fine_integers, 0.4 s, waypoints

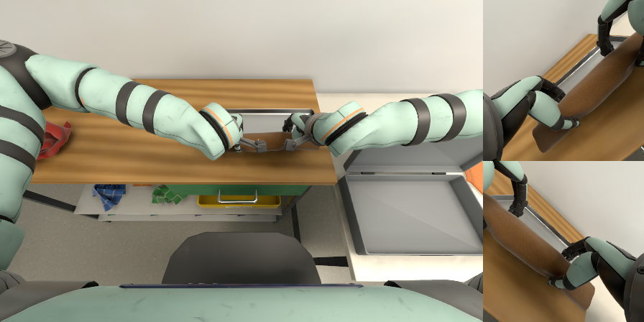R 414 -128 936, 2 14 -99, 100 6 2, 38, tips 13 14 105, 19 65 106, 4 65 106. L 411 5 937, 2 -14 -99, -100 4 -3, 39, tips 13 -11 105, 16 -62 105, 3 -62 106. Base. Head 0 55. Camera 127 -1 1354, 47 0 -88, 0 -100 0
41384,-12756,93597,-20920,-22175,-1769,3827,1278,1396,10493,1855,6455,10560,419,6512,10574,41089,472,93688,21098,-22077,1775,3874,1270,-1076,10469,1594,-6231,10536,274,-6190,10630,0,0,0,-16,9596

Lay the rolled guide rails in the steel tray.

40530,-12861,92717,-20848,-22295,-1673,2366,1691,5321,8981,1738,3820,9744,398,4934,10136,40247,501,92739,21165,-22014,1765,2403,1591,-5107,9063,1661,-3651,9644,364,-4425,10024,4,-15,0,-45,9596
